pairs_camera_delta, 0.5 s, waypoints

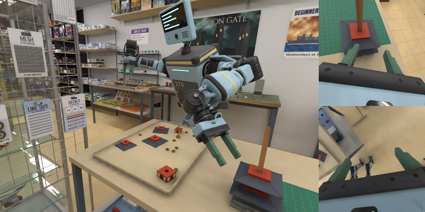R -239 -247 1218, -16 98 14, -58 -21 78, 110. L 204 152 475, 40 79 -46, -84 12 -53, 62. Base. Camera 386, 3 -97 -25

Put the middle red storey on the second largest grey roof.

R: position x=+0 y=+0 z=+0 | L: position x=-74 y=+8 z=+30 rotation rx=-0.6 ry=+31.0 rz=+8.0 | base forward=+0 left=+0 turn_left=+0.0
